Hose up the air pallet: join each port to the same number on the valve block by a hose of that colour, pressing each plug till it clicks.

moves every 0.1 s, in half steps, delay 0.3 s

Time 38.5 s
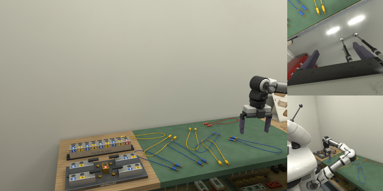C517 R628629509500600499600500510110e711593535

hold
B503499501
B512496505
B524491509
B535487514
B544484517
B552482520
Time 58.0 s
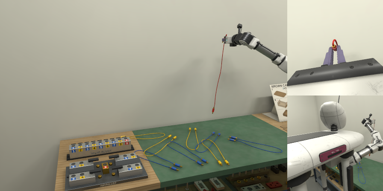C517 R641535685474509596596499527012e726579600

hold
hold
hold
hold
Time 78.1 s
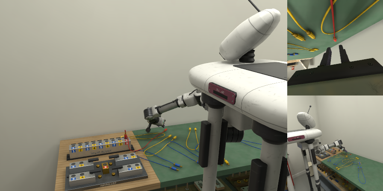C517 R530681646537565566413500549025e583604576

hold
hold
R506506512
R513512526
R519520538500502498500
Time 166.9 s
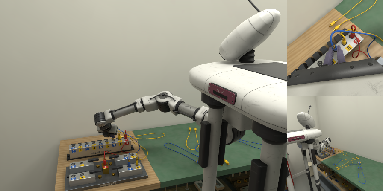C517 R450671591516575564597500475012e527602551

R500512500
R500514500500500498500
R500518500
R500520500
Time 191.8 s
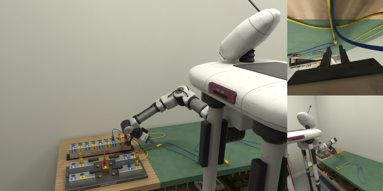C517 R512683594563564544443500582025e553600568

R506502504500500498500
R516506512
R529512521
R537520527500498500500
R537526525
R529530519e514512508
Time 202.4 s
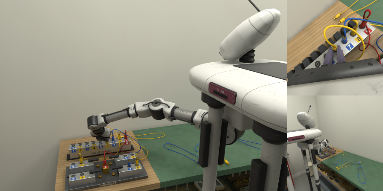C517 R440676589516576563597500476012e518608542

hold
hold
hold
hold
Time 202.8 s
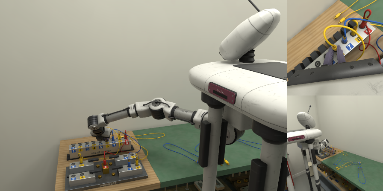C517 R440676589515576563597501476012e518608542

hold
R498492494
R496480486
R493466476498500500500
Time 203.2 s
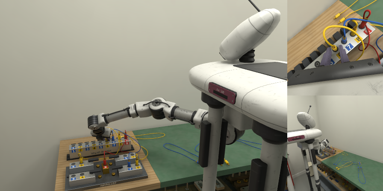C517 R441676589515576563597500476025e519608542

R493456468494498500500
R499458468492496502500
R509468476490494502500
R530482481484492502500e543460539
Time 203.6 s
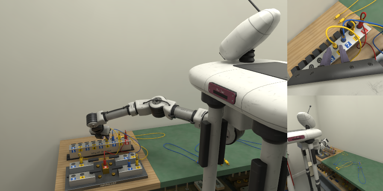C517 R440670585515577562597500476025e518606542

R556490484478488505500e574454564
R580494486472486505500e600456577
R592496488468484503500e612464575
R596500487466482503500e614474567
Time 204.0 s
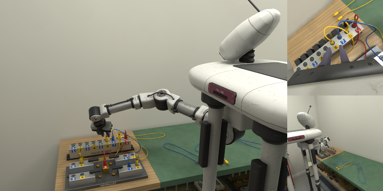C517 R444664579510583555598500482025e524598547

R598502487466482501500e618486559
R598502489466482499500e613498549
R598502489464482499500e613506541
R598504489464482499500e609512533
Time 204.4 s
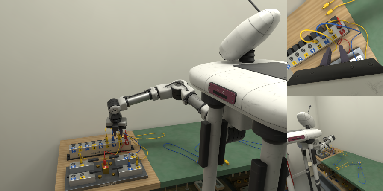C517 R464663576502594535600500494025e547589563

R598506489466482497500e601518525
R596508489466482495500e593520518
R596508489466482495500
R598510489466484493500
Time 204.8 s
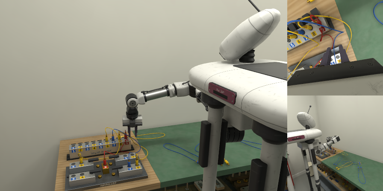C517 R485663574499599511600500508025e572590572

R598512489466484491500
R598514489466482491500e570528500
R598516489466482491500
R598518489468482489500
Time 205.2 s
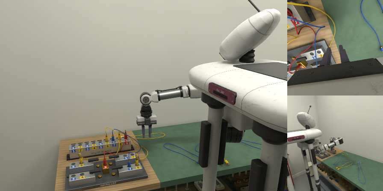C517 R506665571503599486598500521025e592595575

R596520487468482487500
R596520487468482487500e544524493
R596520489468482485500e536520493
R596520489470482485500e532520493
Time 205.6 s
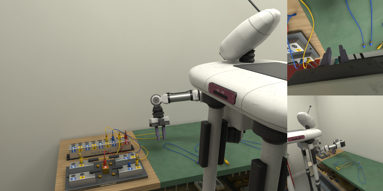C517 R527668569513593464594500534025e606602574

R594522485470480485500e520490493
R594526483472482483500e508464494
R590528482474484483500e504474496
R577532478480486487500e506482496
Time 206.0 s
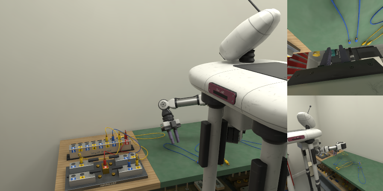C517 R550673566530578445587501548025e616605572

R557534474488490490500e510490496
R537530477e512500496
R520522481
R508514490
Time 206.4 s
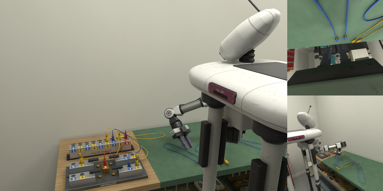C517 R565679562542566438583501556025e617601571

R502506496
hold
hold
R508504490
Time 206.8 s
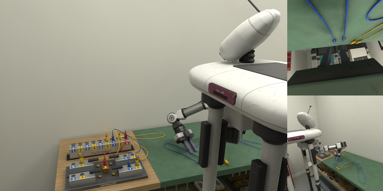C517 R569683558544565437582500557025e619602571

R515508478
R521514465498498500500
R525522461
R521528467
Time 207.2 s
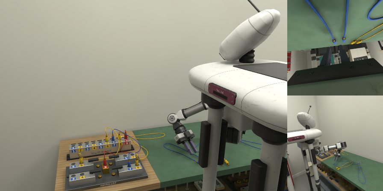C517 R570683557544565437582500557025e620602570

R515530478e508510498
R510526486
R504518494
R502512498
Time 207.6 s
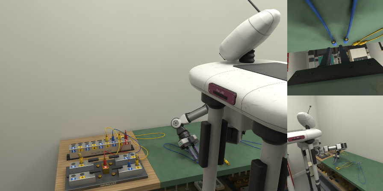C517 R575688549544564437582500558025e625604569

R502508500
hold
hold
R500500500500498500474
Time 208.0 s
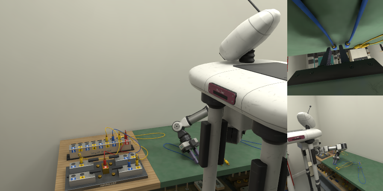C517 R576692548544564437582500558025e625606569

hold
hold
hold
hold
hold
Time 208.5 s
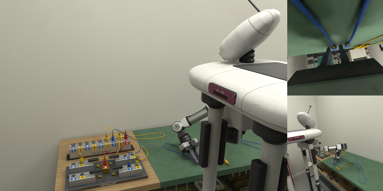C517 R576692548545564438581501558024e625606569

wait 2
R498484500
R496466500
R494444502504502502500
R488426504508504504500e514442486
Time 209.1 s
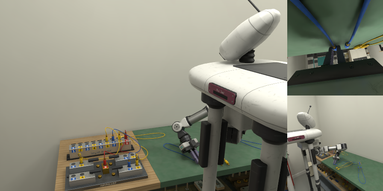C517 R576692548545564437581501558012e625606569

R480414509514508510500e517430478
R468410513518510514500e521428471
R451418521522512515500e507440478
R433430530524512515500e496472492
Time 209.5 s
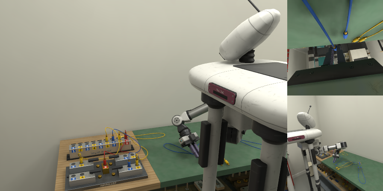C517 R575681549543567439582500557012e627598567

R417450536524512515500e482502508
R407470541524512515500e466502517
R401486545526512515500e453492519
R399496547528512515500e445490520
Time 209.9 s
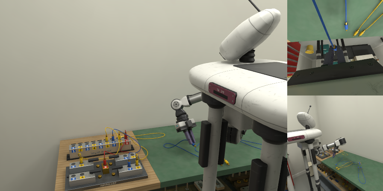C517 R562662554529582451587500550012e628587563

R397500545528512513500e445510523
R399500545528512513500e443524526
R399502545528512513500e441512520
R397502545530512513500e432494514
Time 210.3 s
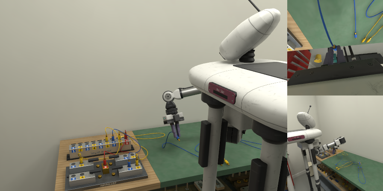C517 R543659562517592464590500543012e620585567

R397500537530512511500e426486510
R395500531530512509500e420484506
R395502523530510509500e416490504
R394502517530510509500e418512506
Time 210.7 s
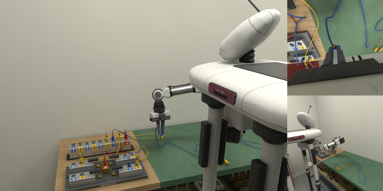C517 R521659572506598483594500534012e606587571

R394502507530512509500e414514502
R394502499530512509500e406502493
R394500493530510507500e399492483
R396500489530510505500e395492475
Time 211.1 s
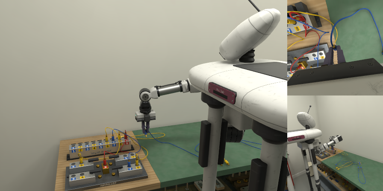C517 R498659577499600504596500526012e588586573

R398502487530510505500e393494467
R398500487530510505500e393500461
R398500491530512505500e391506453
R396502497530512503500
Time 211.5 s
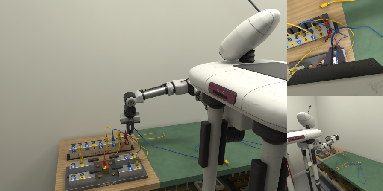C517 R473659576495596529599500517012e561586567

R398502511532510503500
R405504525530510503500
R419508540526508501500e416540440
R435512552522506501500e431540446
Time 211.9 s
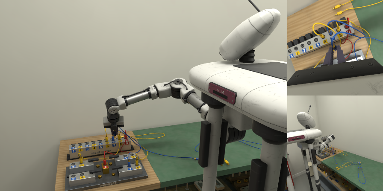C517 R453659574496589546600500509012e543588559

R455520545516504502500
R473530531510502500500
R486530518
R496522506
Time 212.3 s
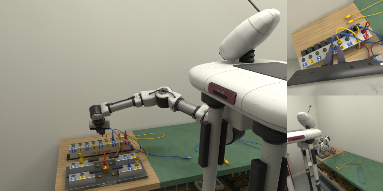C517 R435661582499579562600500502012e524596547

R500510502
hold
hold
hold
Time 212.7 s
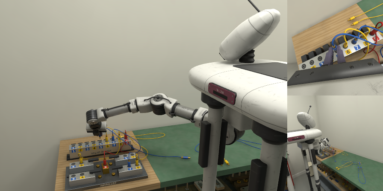C517 R431666586499576565600500501012e520603543

R500502500
R500506500
R498510498
R498512498
R500510500
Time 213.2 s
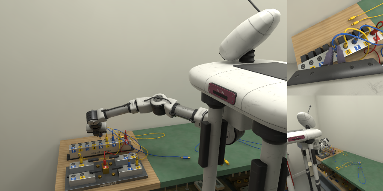C517 R431667586499576565600500501012e520603543

R500510500500500502500
R500510500
R500510500
R500510502
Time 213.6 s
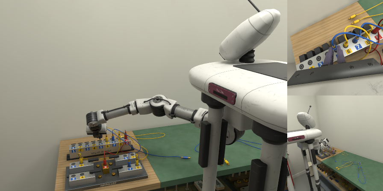C517 R431669586499576565600500501012e519604543

R500510500
R500510500
R500512500
R500512500
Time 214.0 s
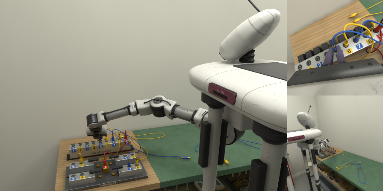C517 R431672586499576565600501501012e519606543

R500514500
R500516500
R500518500
R500520500
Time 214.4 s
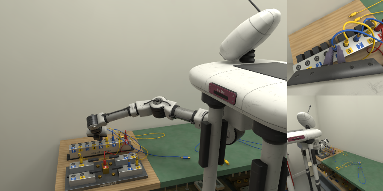C517 R431673586499575566600501501012e519607543

R500520500
R500524500e496508498
R500528500e498508498
R500532500e496512498
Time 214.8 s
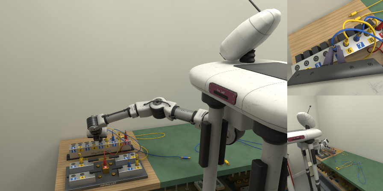C517 R431674586499575566600501501012e519608543

R500536502
R500530500
hold
R500528500
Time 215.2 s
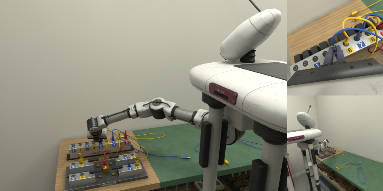C517 R431676586499574567600501501012e519608542

R500522500
R500518500
R500512500
R500508500
R500504500
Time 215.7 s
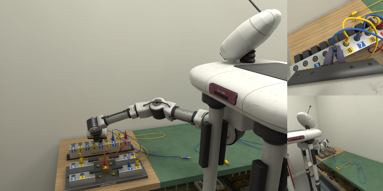C517 R431676586499574567600501501012e518608542

R500500500
hold
hold
R500498500498500500513
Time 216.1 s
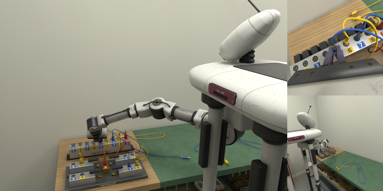C517 R431676586499575566600501501012e519608542

hold
hold
hold
hold
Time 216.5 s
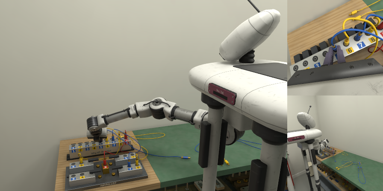C517 R431676586499576565600500501012e519608543

hold
R500494494
R500482486
R501468476498498500500
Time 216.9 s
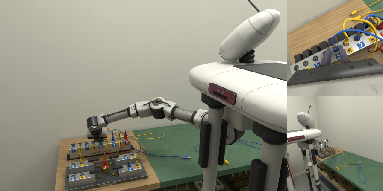C517 R431675586499576565600501501025e519608543

R501458466494496498500
R505458466492492498500e518458512
R515470472488488498500
R532482481482484498500
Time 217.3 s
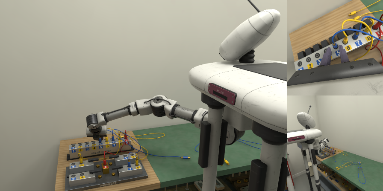C517 R431670582498577564600500502025e520605543

R550490487476480497500
R564494488474476495500
R568496488472474495500e584476558
R568500490472476493500e577482548
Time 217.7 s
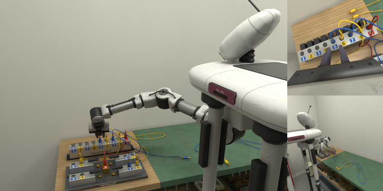C517 R438664576492585553599500515025e530595552

R570502492472476491500e573492542
R568502492472474489500e571502538
R568502492474474489500e565506532
R570502490474474487500e557506526
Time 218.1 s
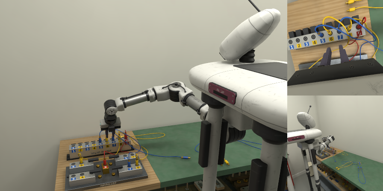C517 R453663574488594533594500533025e548591563

R570504490474474485500
R568504492476476485500
R568506492476476483500
R570504492476474483500e534512513
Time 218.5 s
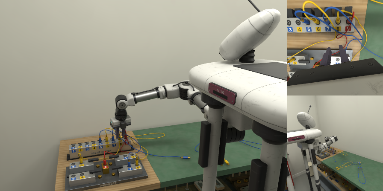C517 R466663572492599515587500549025e558592568

R570504490477474481500e530508509
R570506490479476481500e522508507
R568506492479476479500
R568506492481476478500
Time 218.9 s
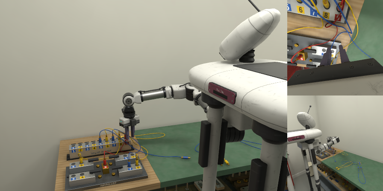C517 R481664570503600496576500565025e568595572

R568506490483474476500
R568506492483474476500
R568508492483476476500e506502502
R568508490485476474500e504496500
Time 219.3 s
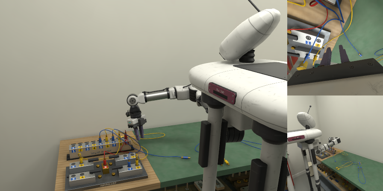C517 R496665568520597484563500578025e573597574

R568506490487474474500e502486498
R568508490487474474500e500478496
R568510492489474472500e492470492
R568514490491476472500e490474492
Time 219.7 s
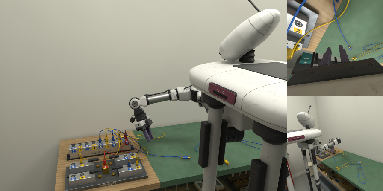C517 R511666566540589479546500589025e575598574

R568516490493476474500e496486496
R564522490493480478500e506504502
R558528492496486484500e512508504
R546528493
